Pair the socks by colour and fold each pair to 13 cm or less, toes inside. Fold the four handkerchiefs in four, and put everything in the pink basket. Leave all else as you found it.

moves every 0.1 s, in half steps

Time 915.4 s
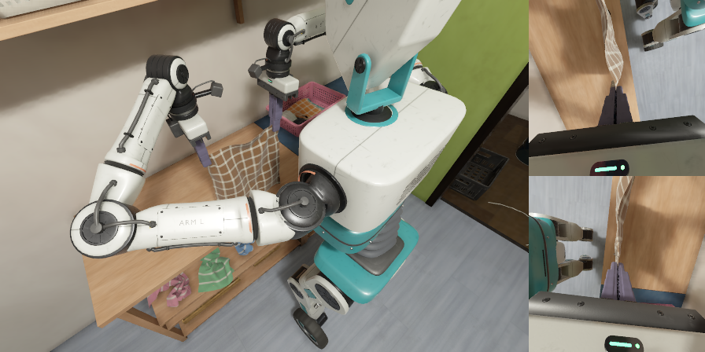C549 R498617403491599494440500580002e567554450 L449615366500600505557504418002e432578296

R504494494509496486500 L503516488495486490500
R502498496504498492500 L502510492496490494500
hold
R502500500500500500500
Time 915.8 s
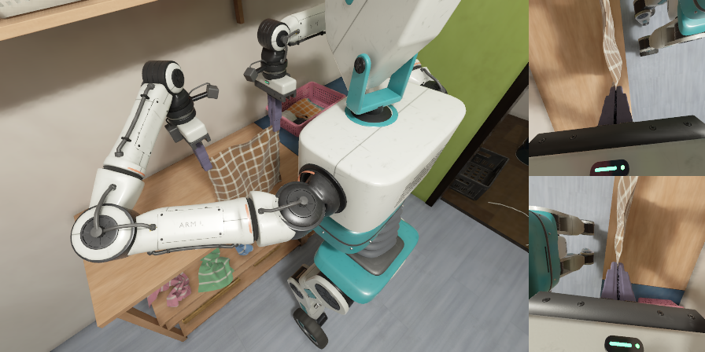C549 R498616403496600497439500579002e564552447 L449616364504600504562500421002e432579295

hold
hold
hold
hold
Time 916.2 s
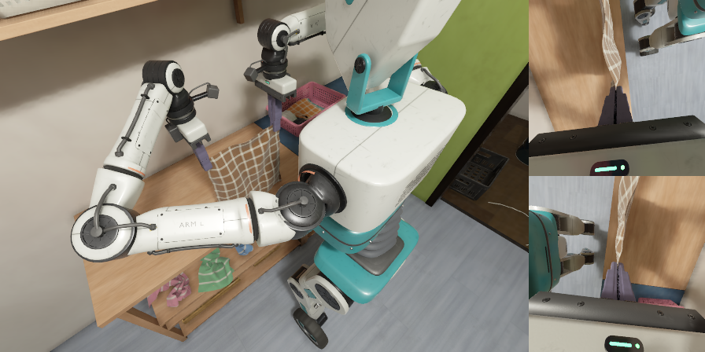C549 R499616403496600497439500579002e564552447 L449616364504600504561500421002e432579295

hold
hold
hold
hold
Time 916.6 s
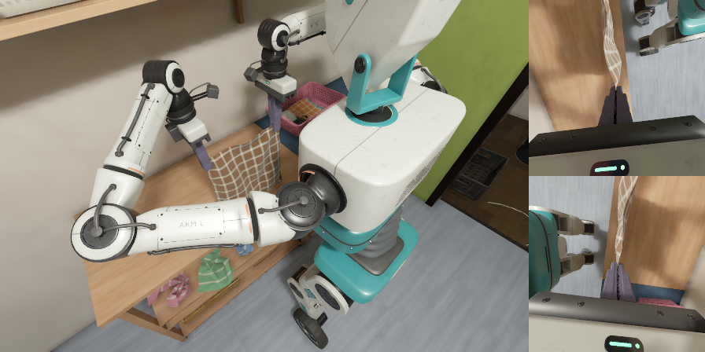C549 R499616403496600497439500579002e564552447 L449616364504600504561500421002e432579295

hold
hold
hold
hold
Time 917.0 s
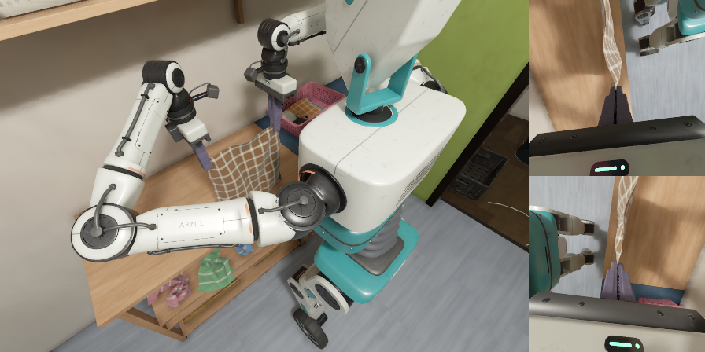C549 R499616403496600497439500579002e564552447 L449616364504600504561500421002e432579295

hold
hold
R496510508 L494510506
R491520516 L487520511
